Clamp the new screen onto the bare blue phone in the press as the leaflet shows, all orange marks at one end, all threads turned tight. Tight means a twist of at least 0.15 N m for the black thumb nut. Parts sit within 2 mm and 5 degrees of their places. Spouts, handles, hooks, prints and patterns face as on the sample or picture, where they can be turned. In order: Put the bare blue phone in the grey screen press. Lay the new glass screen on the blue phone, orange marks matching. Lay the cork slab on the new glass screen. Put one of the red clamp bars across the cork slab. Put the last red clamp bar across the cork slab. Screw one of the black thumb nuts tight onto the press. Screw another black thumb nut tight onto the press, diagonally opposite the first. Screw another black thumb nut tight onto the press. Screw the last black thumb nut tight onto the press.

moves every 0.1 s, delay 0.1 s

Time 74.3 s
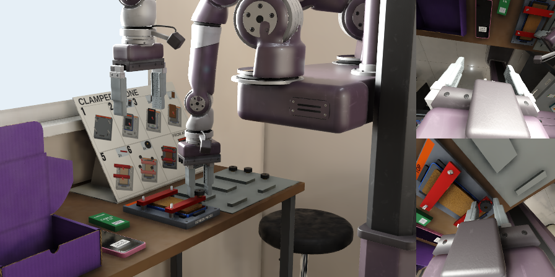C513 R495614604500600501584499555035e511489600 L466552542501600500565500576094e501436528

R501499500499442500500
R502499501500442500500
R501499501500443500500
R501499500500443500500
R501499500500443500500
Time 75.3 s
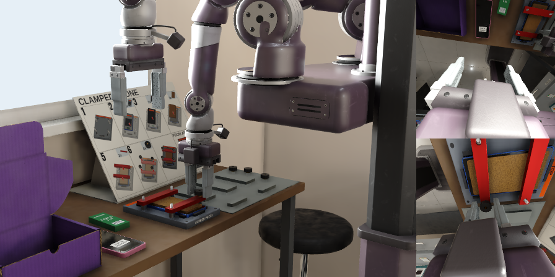C513 R495614604500600501407500537035e511489600 L466552542501600500565500576094e501436528

R501499501500494501500
R501499500500523501500
R501499500500543500500
R501499500500554500500
R501499500500557500500
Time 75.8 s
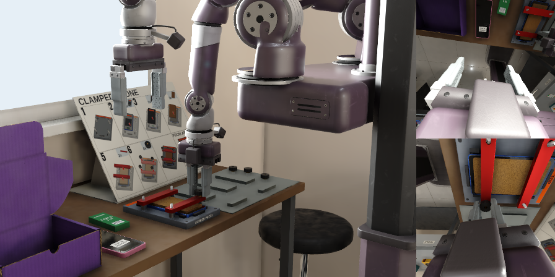C513 R495614604500600500420500560025e511489600 L466552542501600500565500576094e501436528

R501499500500557500500
R501499500500558500500
R501499500500558500500
R501499500500557500500
R501499500501557500500
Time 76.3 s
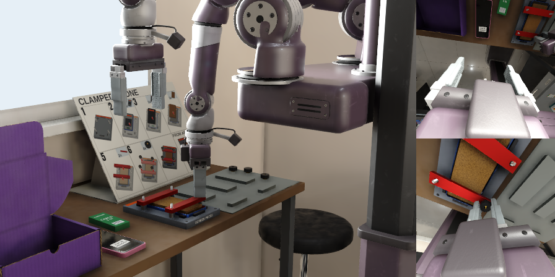C513 R495614604500600500518500598025e511489600 L466552542501600500565500576094e501436528

R501499500501558500500
R501499500500558500500
R501499500500557501500
R501499500500558501500
R501499500500558500500
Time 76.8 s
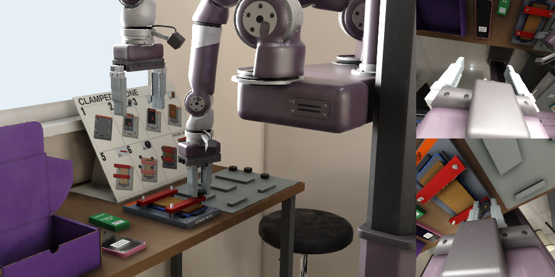C513 R495614604500600500592500539025e511489600 L466552542501600500565500576094e501436528

R501499500500558500500
R501499500500558500500
R501499500500558500500
R501499500500557500490
R501499500500556500500
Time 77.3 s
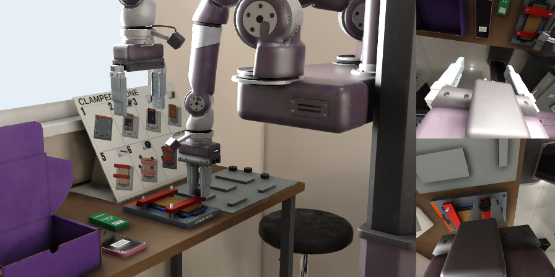C513 R495614604500600500575500434025e511489600 L466552542501600500565500576094e501436528

R501499500500548500500
R501499500500534500510
R501499500500506500500
R501499500500478500500
R501499500500459500500
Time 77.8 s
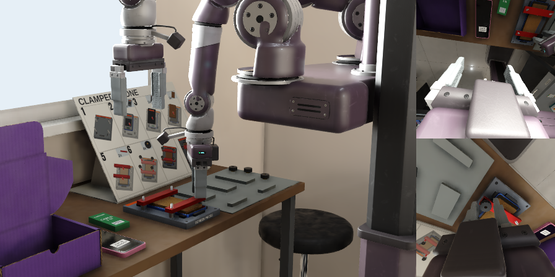C513 R494614604500600500517500402035e511489600 L466552542501600500565500576094e501436528

R502499500500449500500
R502500500500445500500e496500500 Le501500500
R501500500500444500500
R501500500500444500500
R502499500500444500500
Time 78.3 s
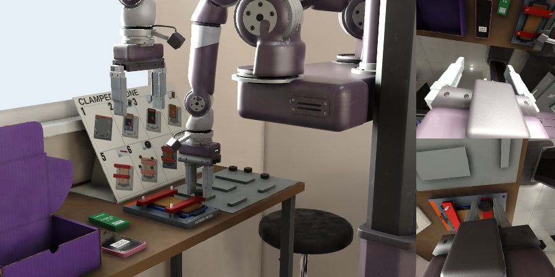C513 R494614604500600500594500466035e511489600 L466552542501600500565500576094e501436528

R502499500500445500500
R501499500500444500500
R501499500500444500500
R501499500499444500500
R501499501499444500500
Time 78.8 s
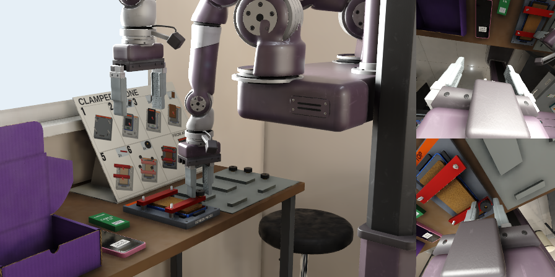C513 R495614604500600501575500567035e511489600 L466552542501600500565500576094e501436528

R502499501500444500500
R501499500500444500500
R501499500500444500500
R501500500500445500500
R501500500500445500500
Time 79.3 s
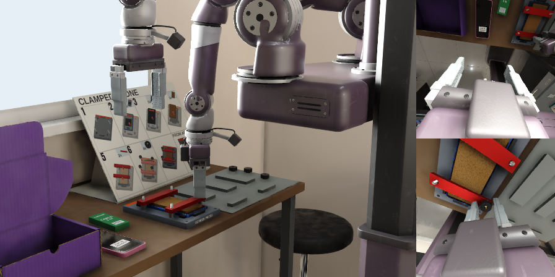C513 R495614604500600500487500599035e511489600 L466552542501600500565500576094e501436528

R501499501500444500500
R501499501500444500500
R501499500500444500500
R501499500500444500500
R501499500500444500500
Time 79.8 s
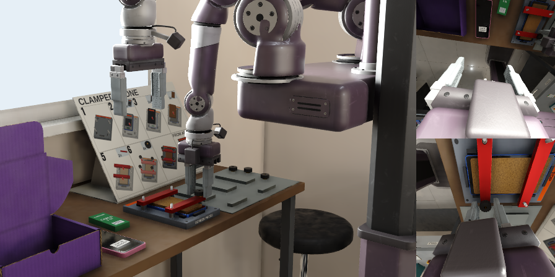C513 R495614604500600500407500536035e511489600 L466552542501600500565500576094e501436528

R501499500500444500500
R501499500500444500500
R501499500499446500500
R501500500499455500500
R501500500500465501500
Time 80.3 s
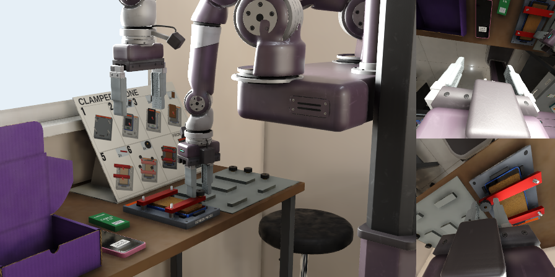C513 R494614604500600500429500430035e511489600 L466552542501600500565500576094e501436528

R501499500500480501500
R501499500500493500500
R502499500
hold
R501499500500502500482
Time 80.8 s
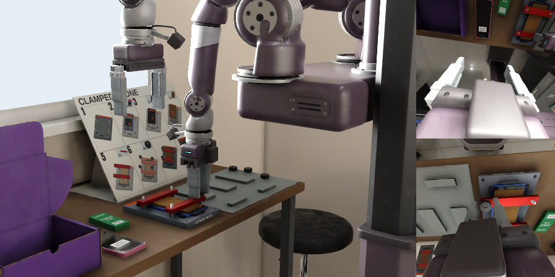C513 R494614604500600500449500414035e511489600 L466552542501600500565500576094e501436528

R501499500500512500500
R501499500500524501500
R501499500500537501500
R501499500500548500500
R501499500500552500500
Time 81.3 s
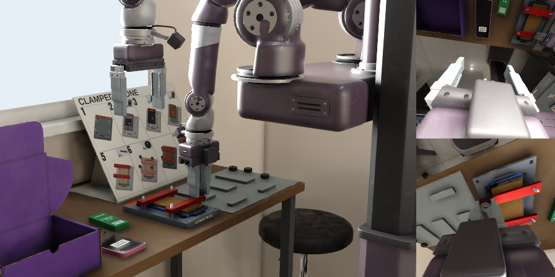C513 R494614604500600500422500437025e511489600 L466552542501600500565500576094e501436528

R501499500500553500490
R501499500500554500500
R501499500500554500500
R501499500500553500500
R501499500500553500500
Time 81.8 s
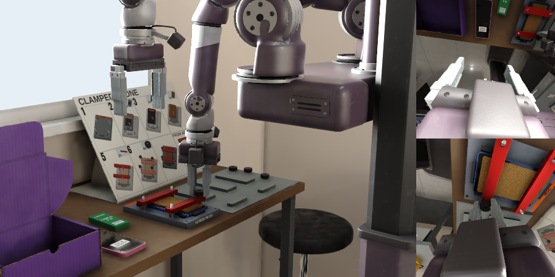C513 R495614604500600500409500542025e511489600 L466552542501600500565500576094e501436528

R501499500500554500500
R501499500500554500500
R501499500500553500500
R501499500500553500500
R501499500500553500500
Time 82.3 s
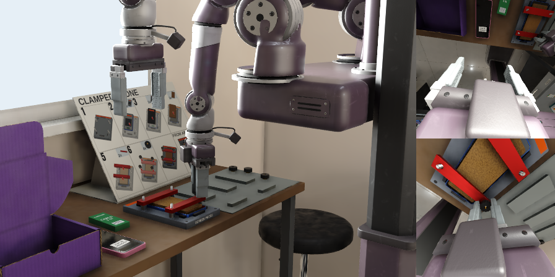C513 R495614604500600500489500599025e511489600 L466552542501600500565500576094e501436528

R501499500500554500500
R501499500500553500500
R501499500500553500500
R501499500500554500500
R501499500501553500500
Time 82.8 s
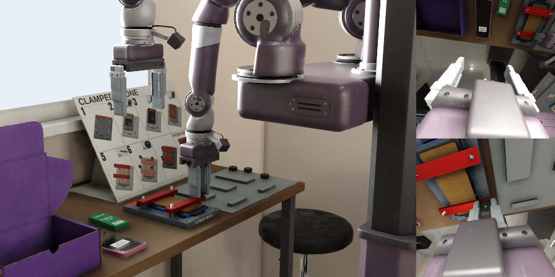C513 R495614604500600500580500560025e511489600 L466552542501600500565500576094e501436528

R501499500501553500500
R501499500500553500500
R501499500500551500500
R501499500500548500500
R501499500500541500500
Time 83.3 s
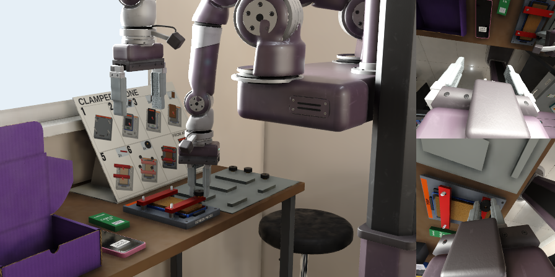C513 R495614604500600500597500475025e511489600 L466552542501600500565500576094e501436528

R501499500500535500500
R501499500500528500500
R501499500500521500500
R501499501501512500500
hold
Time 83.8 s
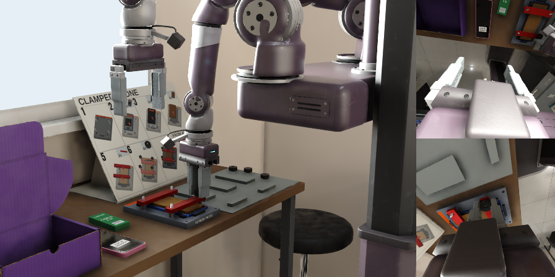C513 R494614604500600500565500424025e511490600 L466552542501600500565500576094e501436528

hold
R501500500500501501500
hold
hold
R501500500500508500500
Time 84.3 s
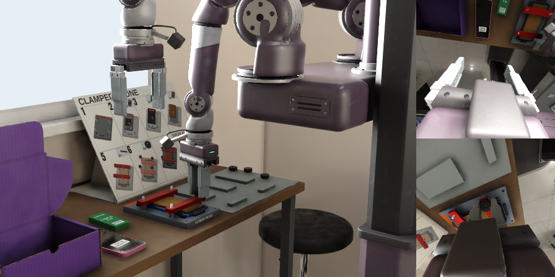C513 R494614604500600500563500423025e511489600 L466552542501600500565500576094e501436528

R501500500500515500500
R502499501500516500500
R502499501500513500500
R502499500500508500500
hold
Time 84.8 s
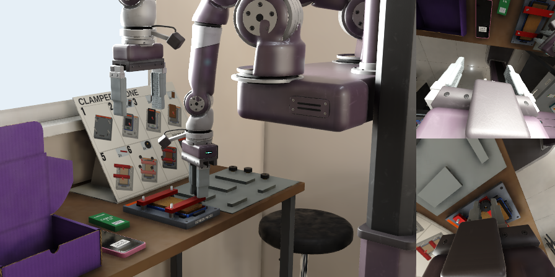C513 R494614604500600500546500411025e511490600 L466552542501600500565500576094e501436528

R501499500
hold
R501499500500502500500
R501499500500510500500
R501499500500517501500
R501499500500518501500
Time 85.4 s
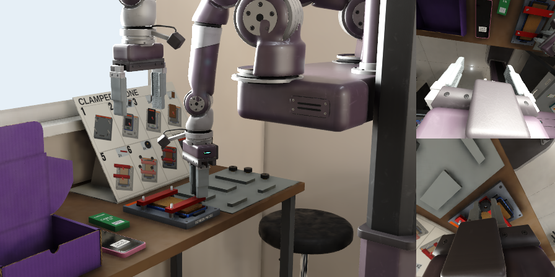C513 R494614604500600500535500406025e511489600 L466552542501600500565500576094e501436528

R501499500500515500500
R502499500500510500500
hold
hold
R502499500500501500514
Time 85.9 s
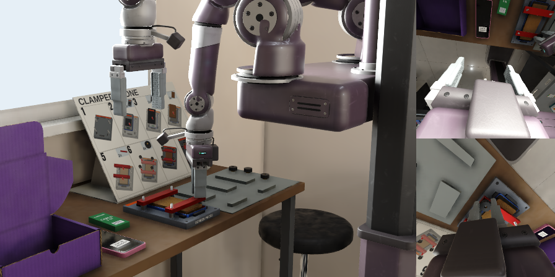C513 R494614604499600500518500402024e511489600 L466552542501600500565500576094e501436528

hold
hold
hold
hold
hold
R501495500
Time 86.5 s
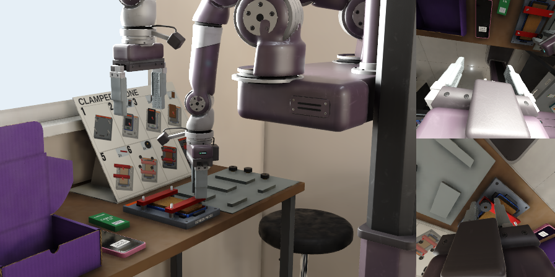C513 R494614604500600500517500402038e512489600 L466552542501600500565500576094e501436528

R501491500
R501489500
R502489501500499500506
R503493504500496499500
R503497511500491500500
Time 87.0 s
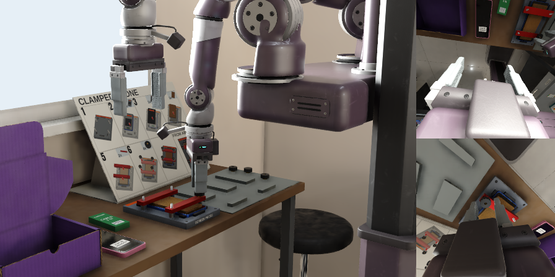C513 R495610604500600500518500402044e512486600 L466552542501600500565500576094e501436528

R507499526500477500500
R512500541500462500500
R515500551500453500500
R516499556500449500500
R516499558500447500500
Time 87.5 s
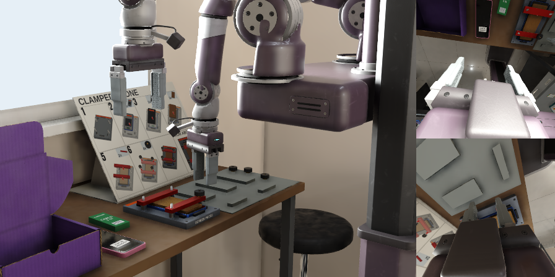C513 R499610620500600500565500424044e516485614 L466552542501600500565500576094e501436528

R516500557500447500500
R516500555501449500500
R515499555501450500500
R516499557501449500500
R516499558501447500500
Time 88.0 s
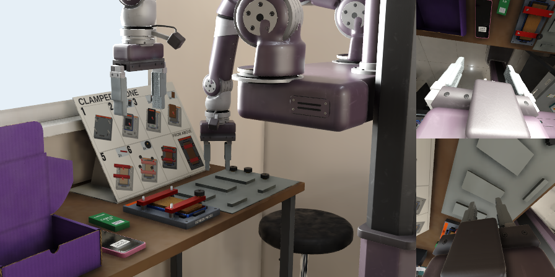C513 R508610651500600500599500513044e527487636 L466552542501600500565500576094e501436528

R516500558501447500500
R515500557501448500500
R514500554501451500500
R513501548501456500500
R510505536501466500500
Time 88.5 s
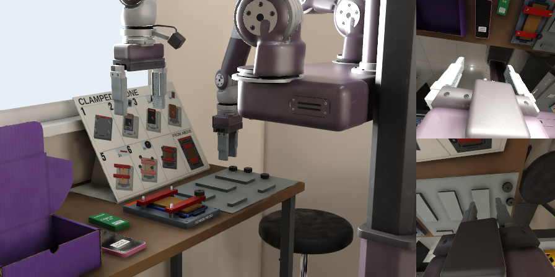C513 R518610683500600499544501590044e540494652 L466552542501600500565500576094e501436528

R507508524501477500500
R504508513501488500500
R501506504501496500500
R500504501
hold
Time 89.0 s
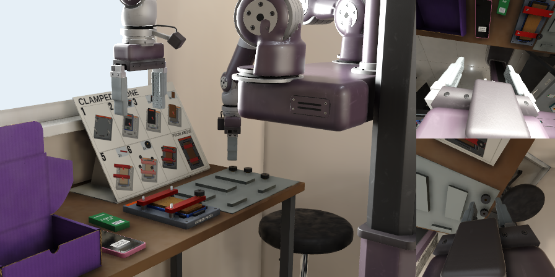C513 R521614695500600500507500600044e545503656 L466552543501600499565500576094e501436528

hold
R500499499
hold
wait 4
R500498498
hold
